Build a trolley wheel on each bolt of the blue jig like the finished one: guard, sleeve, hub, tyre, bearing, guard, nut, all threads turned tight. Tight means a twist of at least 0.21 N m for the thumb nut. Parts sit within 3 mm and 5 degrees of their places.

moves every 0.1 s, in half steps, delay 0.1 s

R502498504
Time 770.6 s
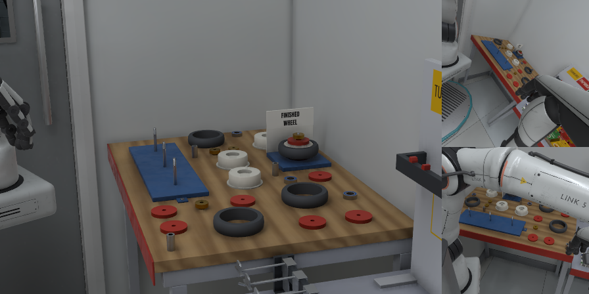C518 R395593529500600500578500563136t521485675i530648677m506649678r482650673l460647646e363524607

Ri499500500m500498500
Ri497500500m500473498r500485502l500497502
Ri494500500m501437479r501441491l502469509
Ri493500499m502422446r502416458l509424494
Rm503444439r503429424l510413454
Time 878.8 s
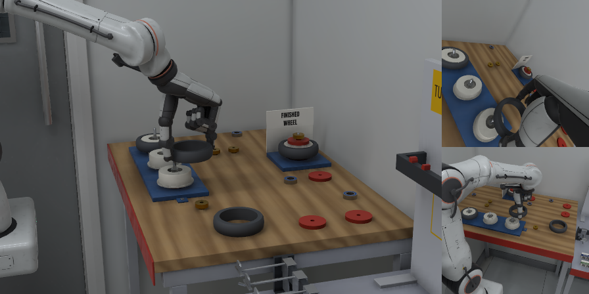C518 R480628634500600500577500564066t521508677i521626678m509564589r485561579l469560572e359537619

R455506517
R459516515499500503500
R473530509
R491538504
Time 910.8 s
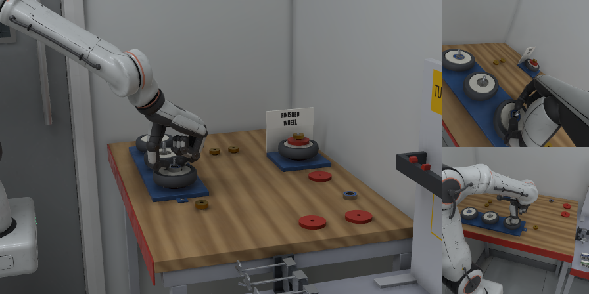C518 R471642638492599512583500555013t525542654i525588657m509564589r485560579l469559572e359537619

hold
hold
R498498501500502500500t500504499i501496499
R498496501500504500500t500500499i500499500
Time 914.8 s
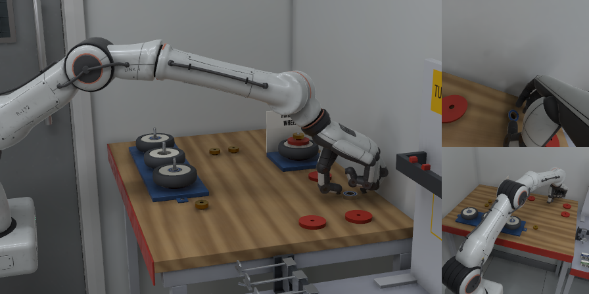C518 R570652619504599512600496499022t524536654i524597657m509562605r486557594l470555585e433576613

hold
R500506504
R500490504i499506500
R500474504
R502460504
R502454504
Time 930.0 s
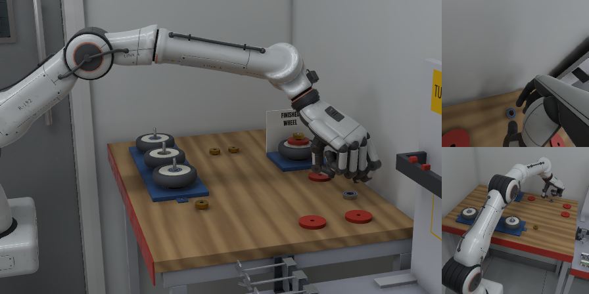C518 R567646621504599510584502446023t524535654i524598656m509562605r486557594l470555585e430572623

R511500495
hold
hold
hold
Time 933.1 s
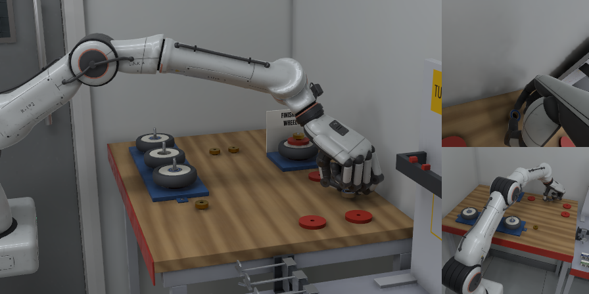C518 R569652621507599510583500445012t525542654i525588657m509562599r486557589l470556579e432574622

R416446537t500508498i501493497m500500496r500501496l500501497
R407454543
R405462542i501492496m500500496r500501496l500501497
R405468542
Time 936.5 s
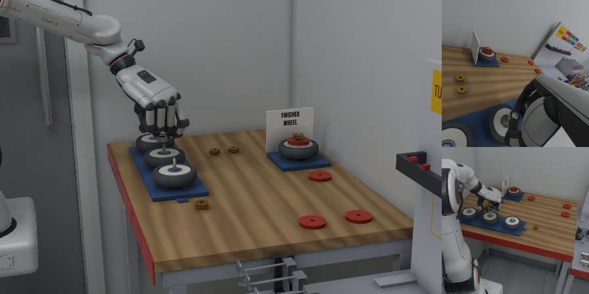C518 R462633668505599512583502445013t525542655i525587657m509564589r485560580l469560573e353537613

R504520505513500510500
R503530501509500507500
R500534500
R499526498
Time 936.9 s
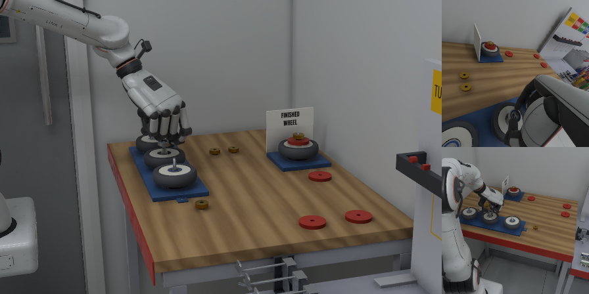C518 R463638670498598520583512446013t525542655i525587657m509564589r485560580l469560573e354537615

R498516501
R496506502
R493502503499500498500
R493502503494500492500
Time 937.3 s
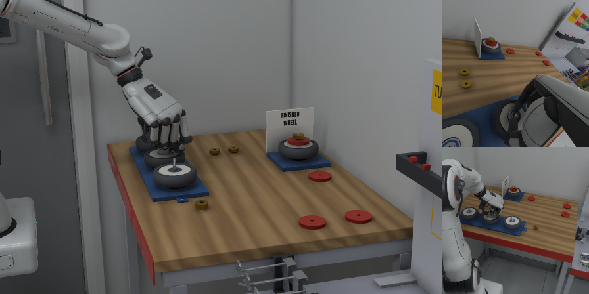C518 R463642670498598520583513446013t525542655i525588657m509564589r485560580l469560573e355537616

R494502502490500487500
R497504499493500488500
R499504498497500493500t499508496i501492497r500502499
hold
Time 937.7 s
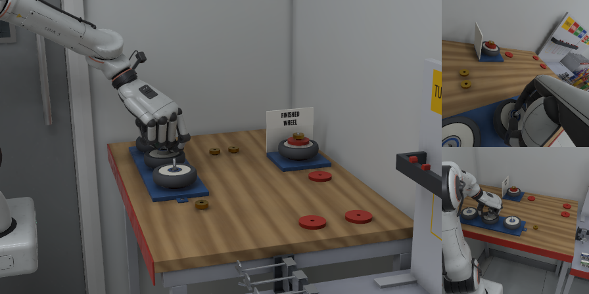C518 R462642670506599516584504445013t525542655i525588657m509564589r485560580l469560573e355537615

hold
Rt500505498i501494498
Rt500503498i501495498m500500501r500500501
Rt500503499i501496499r500499501l501499501
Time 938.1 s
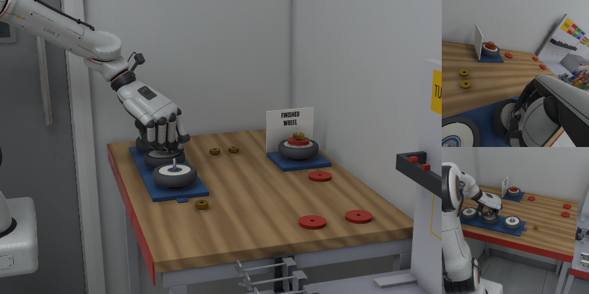C518 R462643670507599515584503445012t524543655i525588657m509564589r486561579l469560572e355537615

R501498497500498500500t500501500i500499500r500499500l500500501
R501496497t500499500i500501500m500500499r500500499l500501500
R499478498500498500500i499502500m500500499r500501499l500501499
R506458498500498500500t500498500i500503500
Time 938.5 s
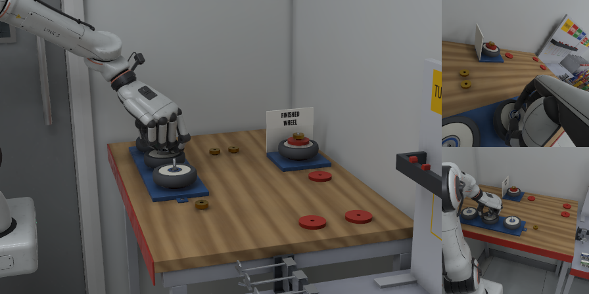C518 R463643670507599515584503446013t524542655i525588658m509564590r486560580l468560573e355537615

R534446492500494500500t500494500i499507499m500499506r500498503l500499502
R566446488502490499500t499489502i499512499m500499508r500496505l501497506
R592464481504488498500i498511501m500499508r500497509l501496509
R606484478503486497500m500500509r500499505l501498505
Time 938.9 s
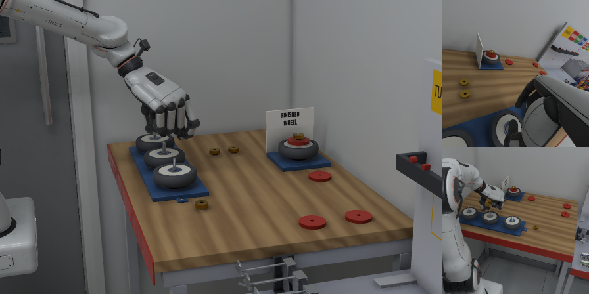C518 R470633669506599516586503450022t523536655i524596657m509563594r486559582l468559575e354537615

R609502476503486497500t500499500m500499508r500500503
R607508477505488496500m500499506r500500503l501500502
R607512477504488494500m500500503
R610514478504488494500r500500503l501500502
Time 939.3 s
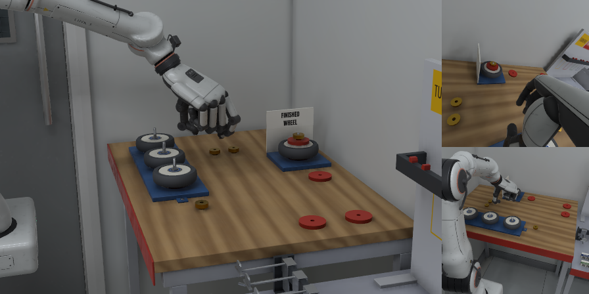C518 R493631665504598519591504459030t523531656i523602658m509562604r486557588l469556580e368537622

R610518478504488494500m500500501r500500503l500500502
R607520477504488494500r500500503
R606522478506488493500l500499502
R607524477506488493500l501499501
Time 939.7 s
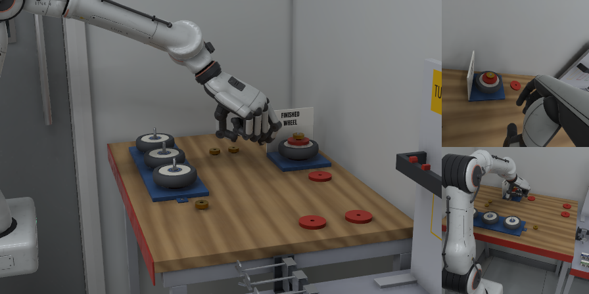C518 R517635661504598522595503469030t523531656i523602658m509562605r486557593l469556583e386541626

R607526477504488494500
R604526479504488494500
R600526480504488494500
R594524481504490494500
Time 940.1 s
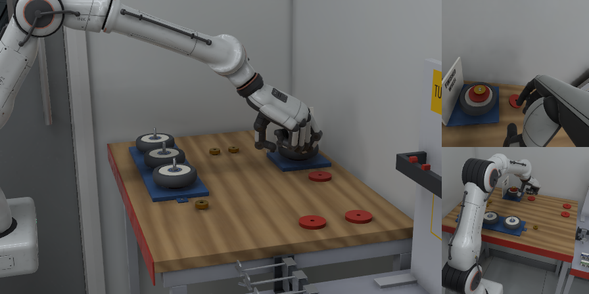C518 R540641656503597525598502479030t523531656i523602658m509562605r486557593l470555584e407551626

R572520485504492494500
R546514492
R522506495502498495500
hold
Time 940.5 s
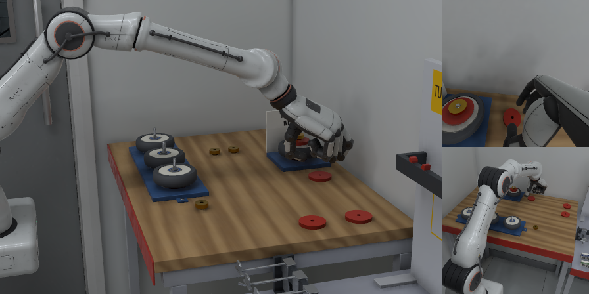C518 R556645653503596527599501486030t523531656i523602658m509562605r486557593l470555584e421562625

R498498501
hold
hold
hold
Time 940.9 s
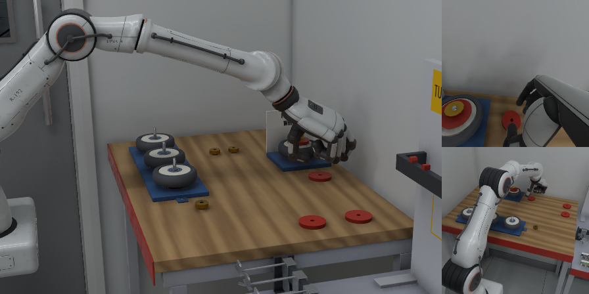C518 R557645653504596527599500486030t523531656i523602658m509562605r486557593l470555584e421562625

hold
R496496502
hold
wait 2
R499508498
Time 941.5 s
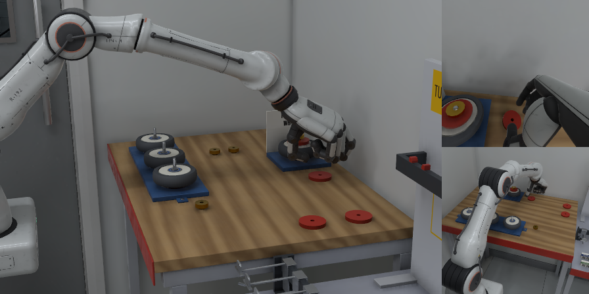C518 R557645653504596527599500486030t523531656i523602658m509562605r486557593l470555584e421562625

R499520498
R499532498
R499534498
R497528499
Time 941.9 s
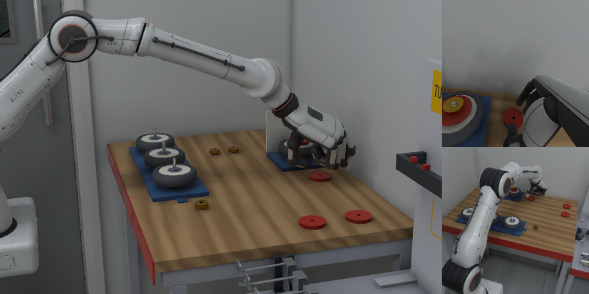C518 R557650653504596527599500486030t523531656i523602658m509562605r486557593l470555584e422563625

R497518499
R497506499500502500500
hold
hold
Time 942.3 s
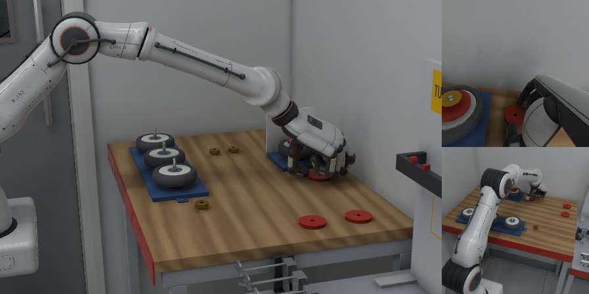C518 R557654653504596527599500485030t523531656i523602658m509562605r486557593l470555584e423564625

hold
Rt501505498i501495498
hold
hold
Rt500501500i500499500m500500499
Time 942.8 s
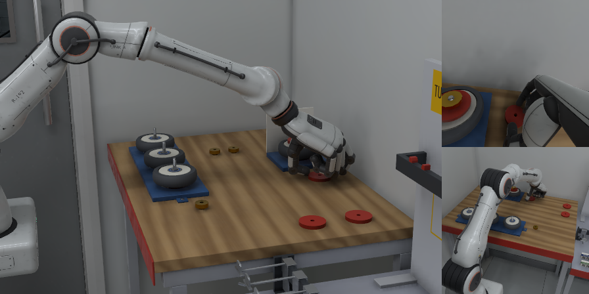C518 R557654653504596527599500485027t523533655i523600657m509562605r486557593l470555584e423564625

Rt500504500i501496499m500500496r500500496l500501497
Rt500508499i501493498m500499495l501501496
R496490500500498500500m500500495r500500496
R488476498500496500500t501511496i501490496m500500495r500500496l501501496
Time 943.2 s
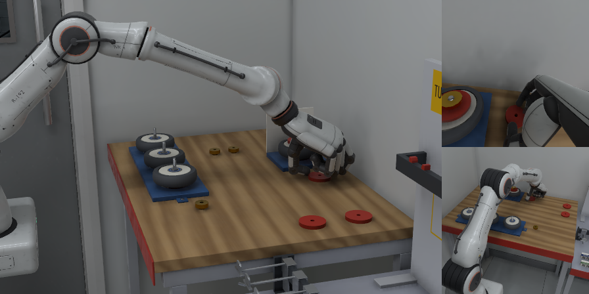C518 R557654653504596527599500485026t523534656i524600657m509562602r486557591l470556582e422564625

R468462492500494500500m500500496r500500496
R440456486500488500500t502511496m500500496r500500496l500501497
R416458481500482500500m500500496r499501496l500501497
R408466477501482502500
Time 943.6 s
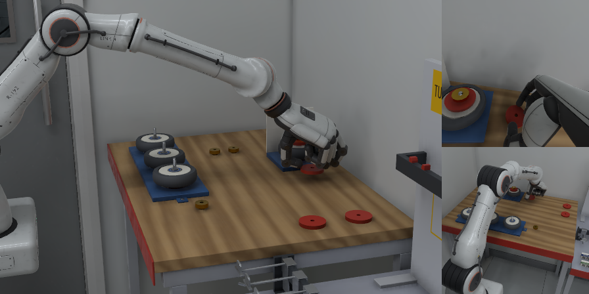C518 R550647652503596527600500491026t523534655i523600657m509561596r486557586l470557578e416557624

R406472478501482502500m500500496r500501496l500501497
R403474480501480502500
R402476478502480504500m500501497r500501497l500501497
R402478478502480504500
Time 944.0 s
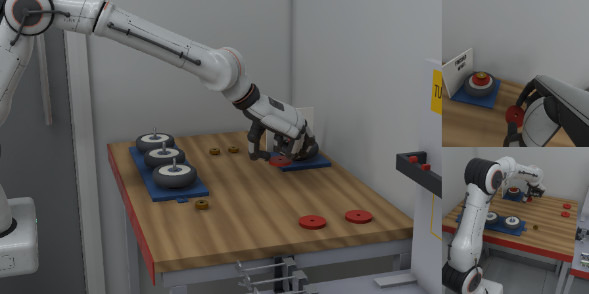C518 R530641647500596527600498504026t523534656i523600657m509562592r486558582l469558574e400547620

R402482478500480504500m500502498r499502498
R403482480500480504500
R403482480502480504500
R402482478502480504500
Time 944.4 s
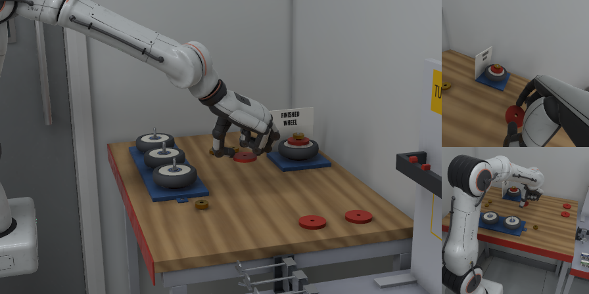C518 R509637643496596527598499518027t523534656i523600657m509564589r486560580l469559572e383540618

R404484477502480504500
R409486479500480504500
R424490484500484504500
R448492489500488504500
